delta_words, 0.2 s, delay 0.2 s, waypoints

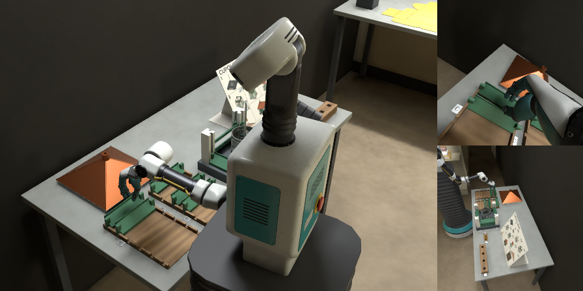R -287 1114 1259, -8 99 -11, -82 0 57, 14, tips 15 33 125, 24 62 126, 6 62 125, -10 40 66, -21 39 59. Base. Camera 1222, 0 58 81, 100 -1 0

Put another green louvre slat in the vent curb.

R right 2 down 1 near 1 tipaway 0 open 1t500500500i500501500m500502500r500500500l500500500 B500500500
